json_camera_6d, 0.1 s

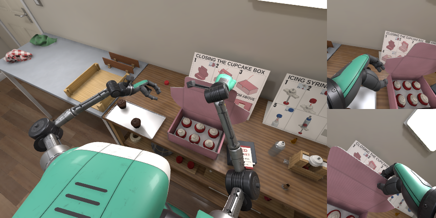R 250 -84 795, 23 32 92, 41 -89 21, 0, tips 15 42 124, 26 53 125, 5 54 125, -10 40 61, -21 40 55. L -34 -72 906, 78 53 35, -25 76 -59, 30, tips 15 -25 124, 23 -69 125, 7 -69 125, -10 -40 66, -21 -39 60. Base. Camera 913, -7 -61 -79
{"right": {"position": [0.250, -0.084, 0.795], "rotation": [-0.881, -0.332, 0.338, 0.414, -0.886, 0.210], "gripper": 0.000, "thumb": [0.015, 0.042, 0.124], "index": [0.026, 0.053, 0.125], "middle": [0.005, 0.054, 0.125], "ring": [-0.010, 0.040, 0.061], "little": [-0.021, 0.040, 0.055]}, "left": {"position": [-0.034, -0.072, 0.906], "rotation": [0.576, -0.374, -0.727, -0.253, 0.765, -0.593], "gripper": 0.030, "thumb": [0.015, -0.025, 0.124], "index": [0.023, -0.069, 0.125], "middle": [0.007, -0.069, 0.125], "ring": [-0.010, -0.040, 0.066], "little": [-0.021, -0.039, 0.060]}, "base": [0.000, 0.000, 0.000]}

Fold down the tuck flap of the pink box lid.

{"right": {"position": [0.245, -0.073, 0.791], "rotation": [-0.880, -0.333, 0.338, 0.378, -0.923, 0.076], "gripper": 0.000, "thumb": [0.021, 0.078, 0.102], "index": [0.019, 0.034, 0.115], "middle": [0.005, 0.036, 0.114], "ring": [-0.010, 0.040, 0.058], "little": [-0.021, 0.040, 0.053]}, "left": {"position": [-0.035, -0.072, 0.906], "rotation": [0.576, -0.373, -0.727, -0.253, 0.765, -0.593], "gripper": 0.030, "thumb": [0.015, -0.025, 0.124], "index": [0.024, -0.069, 0.125], "middle": [0.006, -0.069, 0.125], "ring": [-0.010, -0.040, 0.066], "little": [-0.021, -0.039, 0.059]}, "base": [0.000, 0.000, 0.000]}
